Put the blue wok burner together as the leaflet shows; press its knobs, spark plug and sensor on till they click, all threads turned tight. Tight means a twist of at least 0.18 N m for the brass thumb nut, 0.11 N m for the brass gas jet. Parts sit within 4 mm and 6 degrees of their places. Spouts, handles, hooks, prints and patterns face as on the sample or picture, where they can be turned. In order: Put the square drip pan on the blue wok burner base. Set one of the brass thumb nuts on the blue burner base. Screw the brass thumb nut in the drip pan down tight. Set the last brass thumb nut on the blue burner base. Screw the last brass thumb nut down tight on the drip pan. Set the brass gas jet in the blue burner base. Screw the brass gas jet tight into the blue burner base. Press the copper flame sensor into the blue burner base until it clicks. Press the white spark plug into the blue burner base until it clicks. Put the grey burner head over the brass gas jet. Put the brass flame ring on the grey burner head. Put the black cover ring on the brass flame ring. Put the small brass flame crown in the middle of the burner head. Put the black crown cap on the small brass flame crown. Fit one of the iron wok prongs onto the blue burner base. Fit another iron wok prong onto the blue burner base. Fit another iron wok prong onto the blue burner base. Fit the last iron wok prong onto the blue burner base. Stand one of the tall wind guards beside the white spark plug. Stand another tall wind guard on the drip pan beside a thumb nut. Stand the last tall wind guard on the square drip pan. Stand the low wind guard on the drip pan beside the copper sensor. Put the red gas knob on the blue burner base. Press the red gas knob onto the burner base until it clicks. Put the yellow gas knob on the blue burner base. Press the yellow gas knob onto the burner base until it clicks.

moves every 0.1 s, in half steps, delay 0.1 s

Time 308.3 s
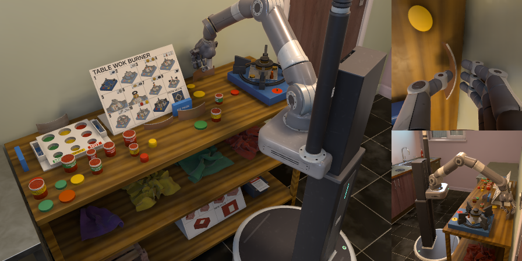C537 R503736703480593529448465578016t500479676i530519678m500519678r470519679e569627612

hold
hold
hold
Rt500505500i500495500m500495500r500494499
hold
Rt500505500m500495500r500494500
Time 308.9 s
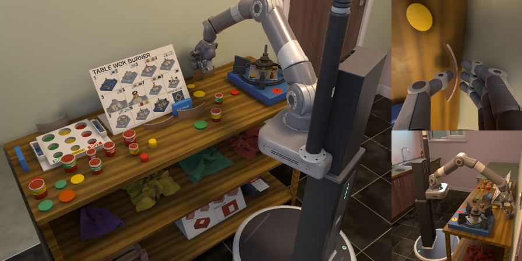C537 R503737703480593529448464578013t500481676i530517678m500517678r470516678e569627612

Rt500505500i500495500m500495500r500495500
Rt500505500i500495500m500495500r500495500
Rt500505500m500495500r500495500
Rt500501500i500495500m500498500r500496500
Rt500505497i500498499m500497498r500498499
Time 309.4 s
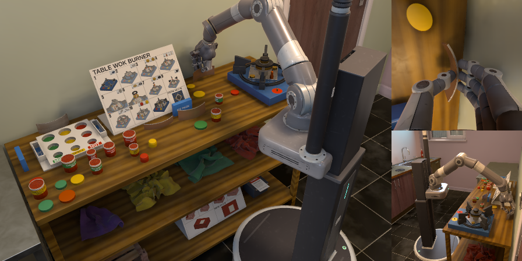C537 R503737703480593529448464578002t500486676i530510678m500512679r470509678e569627612

Rt500515493i500494497m500492496r500494497
Rt500524488i500490495m500487494r500490495
Rt500525487i500489495m500486494r500489495
Ri500489495m500485494r500488495
hold
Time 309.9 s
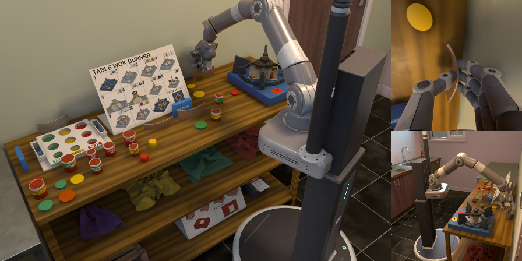C537 R503737703480593529448464578000t500489675i530507677m500511678r470507677e569627612

hold
R501480498e511490497
R501456498
R502432501
R500420500
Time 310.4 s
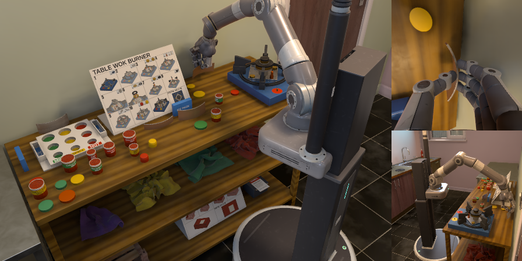C537 R503730703480593530448464578000t500489675i530507677m500510678r470507677e570625611

R499414502
R506416502
R528426504
R553438510498500499500
R579464514495500496500
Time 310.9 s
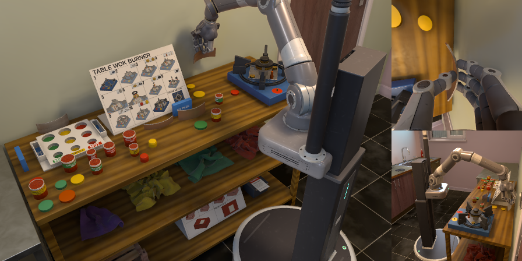C537 R507709704480593530448464578000t500489675i530507677m500510678r470507677e574618605

R593490516495500496500
R598506515495500496500
R600508516493500496500
R600512514493500496500
R601516512494502494500
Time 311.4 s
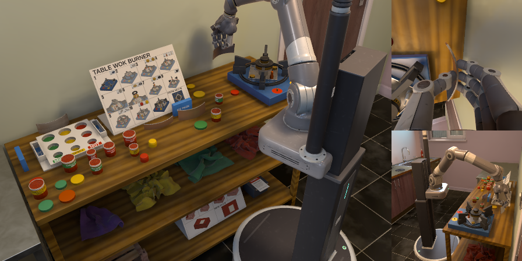C537 R533707707483595525447470580000t500489675i530507677m500510678r470507677e585614605

R603516506492502493500
R600516501492500493500
R597522492490500493500e538502505
R586526485488500492500
R559532487492500493500
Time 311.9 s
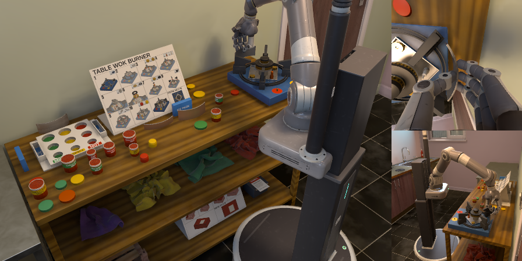C537 R560713707489598517446480582000t500489675i530507677m500510678r470507677e596614606

R528532492
R507520496499502498500
hold
hold
Ri500490496m500484494
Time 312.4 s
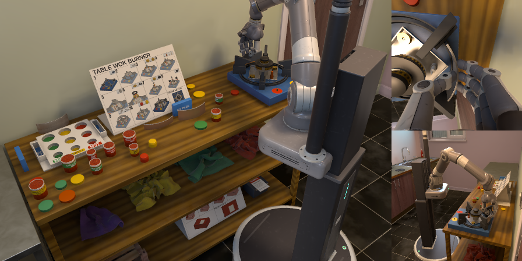C537 R566718705491599514446483583000t500489675i530507677m500510678r470507677e598615607

R500500500498498499500
R499502502496498499500
R499506504495498496500
R499508504495498496500
R499510502
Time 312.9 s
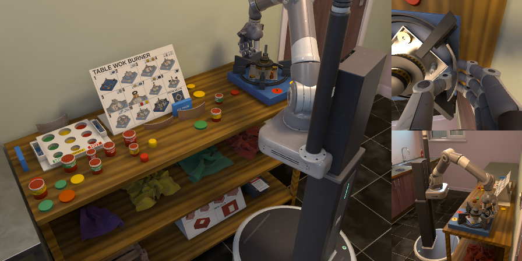C537 R566719705492599512445486582000t500489675i530507677m500510678r470507677e597616609

R500510500
R500508500
R498508499
R500508500
R501510498
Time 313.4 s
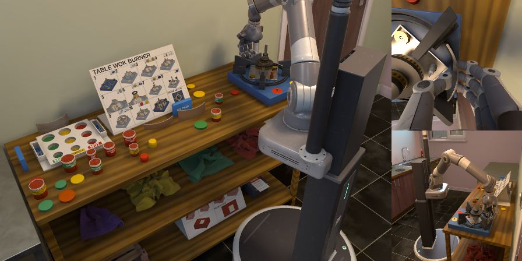C537 R566722706493599510445488582000t500489675i530507677m500510678r470507677e597618610

R501508498
R500504500
hold
R500500500
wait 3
Rm500484493
R501502498
hold
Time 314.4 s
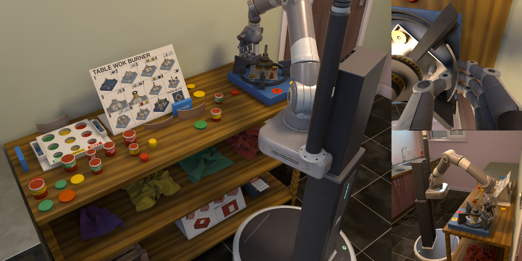C537 R566724706493599510445488582000t500489675i530507677m500510678r470507677e597619611

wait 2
Rt500512495i500495498m500492497r500494498
Rt500501500i500499500m500499500r500499500
Rt500498500i500502500m500501500r500501500
R500498500t500497500i500503500m500503500r500503500
R500488500t500497500i500504500m500504500r500504500
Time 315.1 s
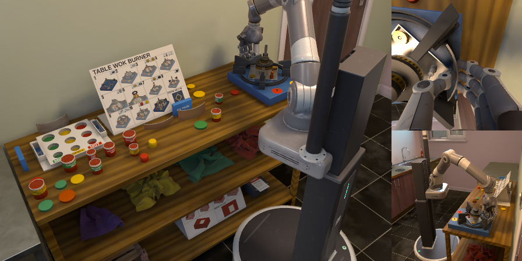C537 R566724705493599510445488582001t500487676i530508677m500511678r470508678e597618610

R499474502t500495500i500507500m500506500r500508500
R498466499t500495500m500504500
R498470499i500505501
R500484500r500503500
hold
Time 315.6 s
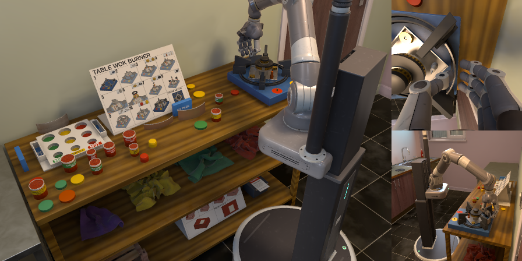C537 R566718706493599510445487582012t500482676i530515677m500517678r470515678e597617609

R500500500i500501500
hold
hold
hold
R500478500t500498500i500502500m500502500r500502500
R500452500
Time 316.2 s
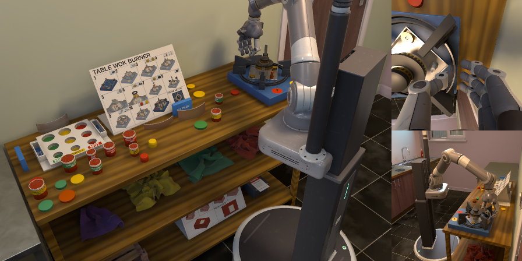C537 R566717706493599510445488582013t500481676i530517678m500517678r470517678e597616609

R501428498
R497420495
R484426476
R466442454498502499500
R452474431
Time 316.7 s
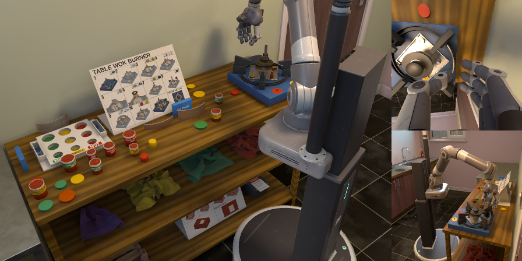C537 R563698702493599510445487582016t500479676i530518678m500519678r470519678e596611603

R443502420500502500500
R440520415500504500500e492466450
R438524414
R438526414498502499500
R438526414500502500500
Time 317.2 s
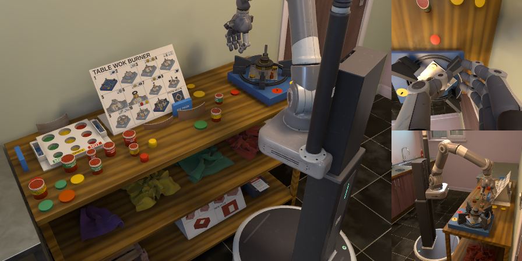C537 R547700680493599511447487584016t500479676i530519678m500519678r470519678e592601589

R438526414500502500500
R441526413498504501500
R440528415
R440528415500502500500
R440526415500502500500
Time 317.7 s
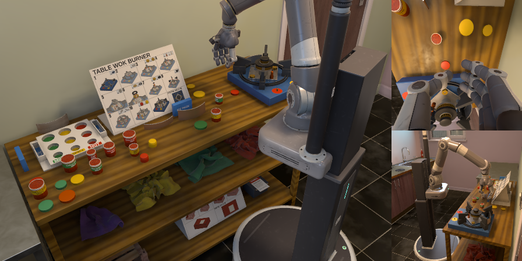C537 R530708657493599510449488585016t500479676i530519678m500519678r470519678e587596578

R439526412500504500500
R440526415
R438526414499502502500
R438526414498502501500
R440526415498504499500
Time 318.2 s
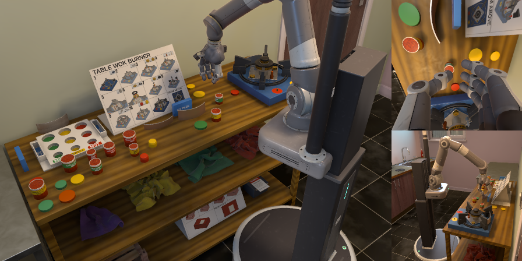C537 R513715633494599511452487587016t500479676i530519678m500519678r470519678e581594571

R440526415e476504495
R442528415500502500500
R446528423
R450528430499502502500
R465530450
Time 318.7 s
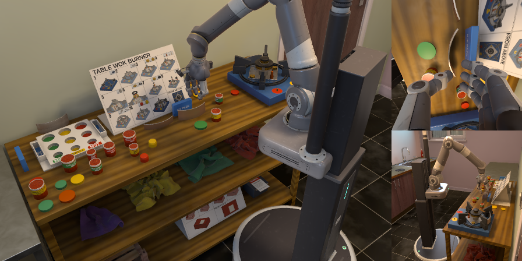C537 R496723611494599511454487588016t500479676i530519678m500519678r470519678e573595569

R480530471
R491518487
hold
hold
hold
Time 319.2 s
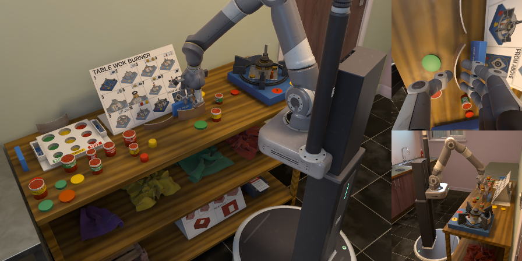C537 R492728605494599511455487588016t500479676i530519678m500519678r470519678e568597570

hold
hold
R500512500
R500524500
R500534500502500499500
R500536500
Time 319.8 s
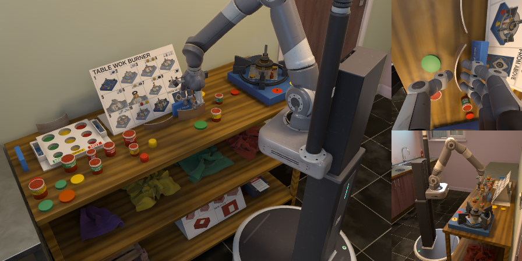C537 R492730605494599511455488588016t500479676i530519678m500519678r470519678e567598571

R502532501
R502522501
hold
R500502500
R500500500
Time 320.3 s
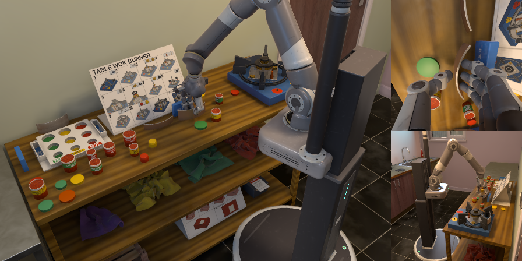C537 R493737605494599512455487588016t500479676i530519678m500519678r470519678e564600573

hold
Rt500504500i500496500m500495500r500497500
Rt500505500i500495500m500494500r500496500
Rr500496500
Rt500505500i500495500m500494499r500496500
Rt500505500i500495500m500494500r500496500
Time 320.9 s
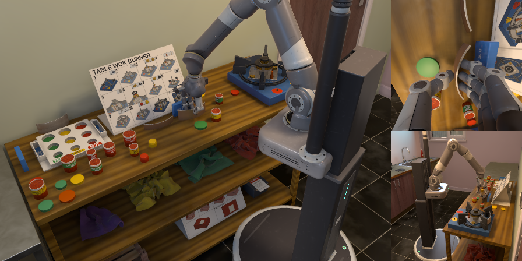C537 R493737605494599512455487588008t500483676i530515678m500514678r470516678e564600573

R500500500t500501500i500499500r500496500
Rt500501500i500499500m500501500r500499500
Rt500510496i500494498m500497498r500495498
Rt500520490i500489495m500492495r500491496
Rt500526486i500485493m500488494r500487494
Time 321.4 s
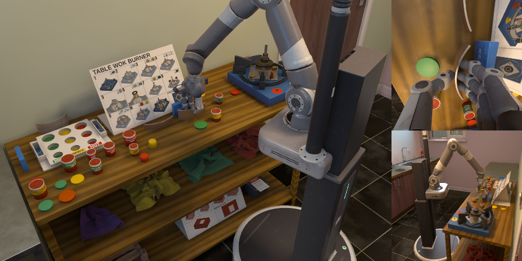C537 R492737605494599512455487588002t500484676i530513679m500510678r470514678e564600573

Rr500487494
Ri500485494m500489495r500486494
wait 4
R500498500
hold
hold
R500498500
hold
R500494500
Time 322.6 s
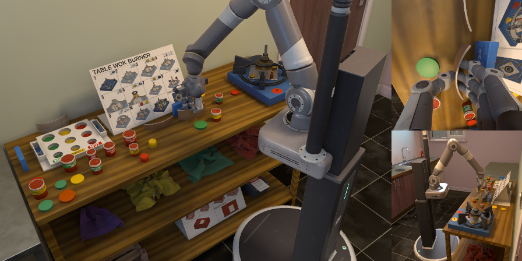C537 R492737605494599512455487588000t500487675i530512678m500508677r470513678e564600573

R500478500
R500456500
R502434501
R503420503
R516420515498510499500
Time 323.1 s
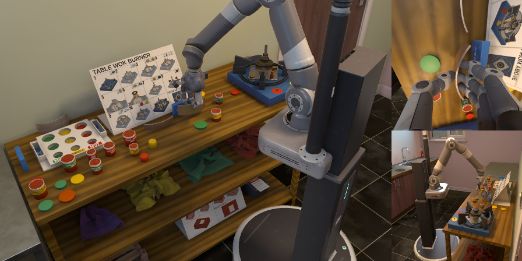C537 R493728605494599512455487588000t500487675i530512678m500508677r470513678e568597569

R532430531496522499500
R549452546496532501500
R562474559498538499500
R567492562498542499500
R566500564498544499500
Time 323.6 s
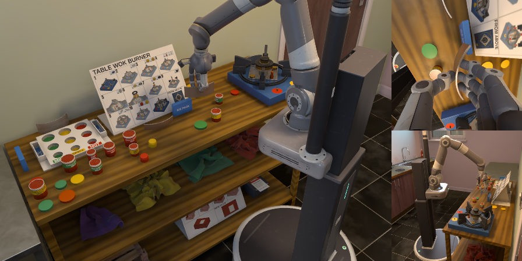C537 R503713614496599511475488596000t500487675i530512678m500508677r470513678e577592563

R568502565498544499500
R569502563499544498500
R567502562499544498500e513502519
R567502562501542498500
R569502563501542498500
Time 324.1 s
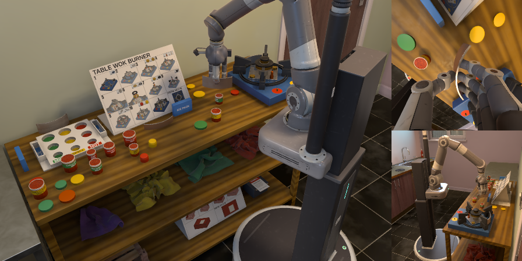C537 R522713631501600509517491598000t500487675i530512678m500508677r470513678e581592566

R567502562501542498500
R565502562501544498500
R567502562502544499500t500524488i500484493m500490496
R567502562502542499500
R567500562503542497500
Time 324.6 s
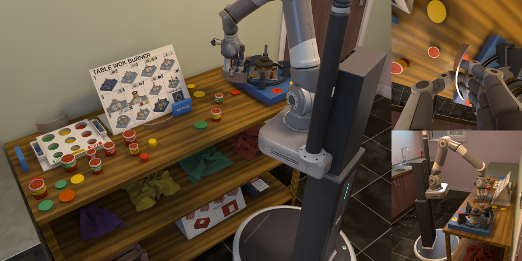C537 R541714648506600508555490583000t500487675i530512678m500508677r470513678e583594572

R563506559503542497500
R558510555502538499500
R544516541502526499500
R527520523502516499500
R508514509
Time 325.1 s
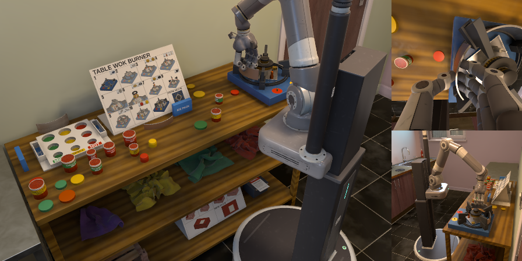C537 R558716663510599506580488558000t500487675i530512678m500508677r470513678e583598580

hold
hold
R501498498
hold
hold
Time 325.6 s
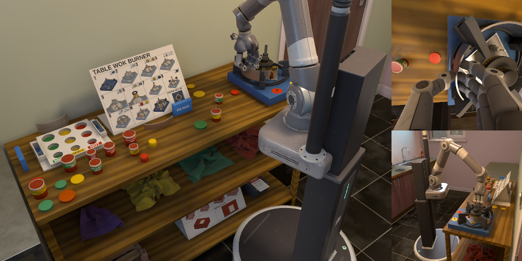C537 R559718664511599507582487556000t500487675i530512678m500508677r470513678e583598581

R498500499502500499500
R497506497
R497508497501500498500
R498510499501500498500
R500510500
R501510498
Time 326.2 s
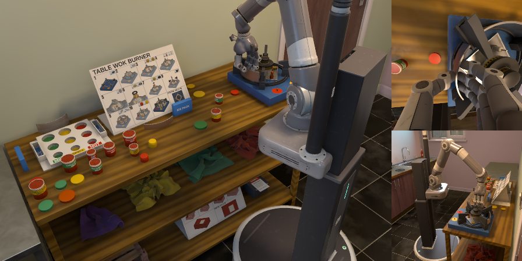C537 R558720664512599508582486556000t500487675i530512678m500508677r470513678e582598581

R501510498
R500510500
R500510500
R500510500
R500508500
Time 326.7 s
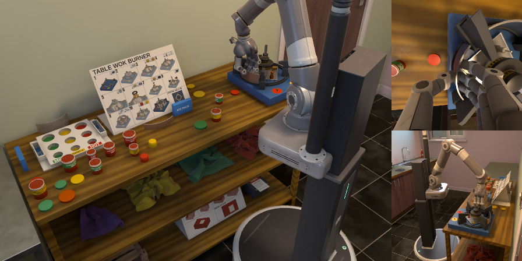C537 R558723664512599508582485556000t500487675i530512678m500508677r470513678e581599583

hold
hold
hold
Rt500512495i500491497m500495498r500493497
R500498500t500499500i500499500m500499500r500499500
Rt500499500i500501500m500502500r500502500
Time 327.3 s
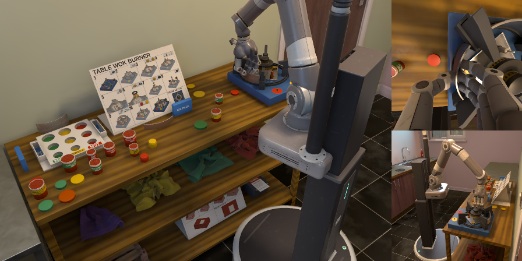C537 R558724664512599508582485556000t500486675i530513678m500508677r470513678e581600583

R500496500t500498500i500503500m500503500r500503500
R500484500t500497500i500504500m500504500r500504500
R500470500i500504500m500504500r500504500
R501466498t500497500r500502500
R501470498m500505500e512492489
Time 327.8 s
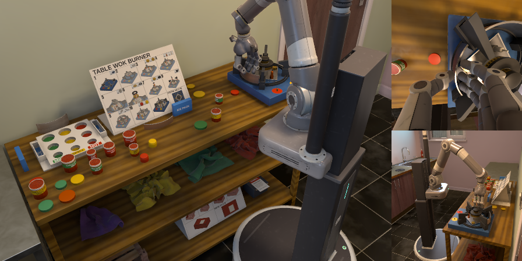C537 R558720664512599508582485556007t500482676i530517679m500513677r470518678e581599582

R500482500t500498500
Rm500504501
hold
Rt500499500
R500496500t500497500i500502499m500503500r500502500
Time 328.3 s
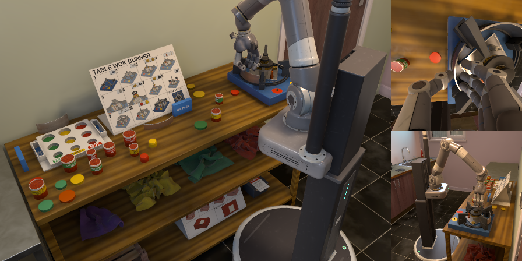C537 R558717664512599508582485556014t500480676i530518679m500518678r470518678e583597580

R501478502
R504460507i500502500r500502500
R515446526500504500500
R527442548500508500500
R539452571502510501500
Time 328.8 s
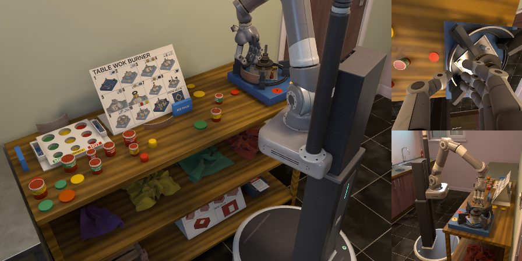C537 R561707668512599508583485554020t500477676i530520678m500520678r470520678e584597578

R546468581502512501500
R549480586501512502500
R550486589501512502500
R550486589502514501500
R546486583502512501500
